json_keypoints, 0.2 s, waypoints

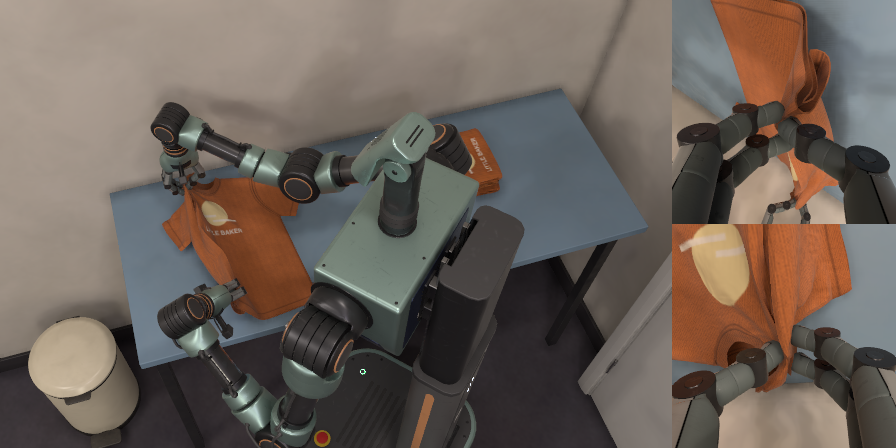R 650 -73 98, 1 1 -100, 66 75 2, 2, tips 0 -8 142, 12 11 145, -12 11 145. L 375 117 114, 6 -68 -73, 56 63 -54, 0, tips 0 4 143, 12 -8 145, -12 1 143. Base. Camera -224 696 1616, 28 -48 -84, -86 -51 1
{"right": {"points": [648.8, -74.1, 218.3, 643.1, -80.7, 98.1, 657.6, -64.5, 98.5], "thumb": [0.0, -8.0, 142.5], "index": [11.5, 10.6, 145.4], "middle": [-11.5, 11.0, 145.3]}, "left": {"points": [368.0, 198.6, 201.4, 380.7, 122.8, 108.7, 369.5, 110.3, 119.5], "thumb": [0.0, 4.3, 142.7], "index": [11.5, -7.6, 145.4], "middle": [-11.5, 1.0, 142.5]}, "base": [0.0, 0.0, 0.000]}

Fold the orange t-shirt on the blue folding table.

{"right": {"points": [640.1, -85.3, 234.2, 637.0, -88.8, 113.9, 650.4, -74.0, 114.7], "thumb": [0.0, 9.1, 133.3], "index": [11.5, -4.2, 138.9], "middle": [-11.5, -4.6, 138.4]}, "left": {"points": [364.1, 194.8, 211.4, 376.8, 118.8, 118.8, 365.5, 106.4, 129.6], "thumb": [0.0, -12.2, 133.2], "index": [11.5, 9.5, 137.4], "middle": [-11.5, 8.9, 138.3]}, "base": [0.2, 0.2, 0.000]}
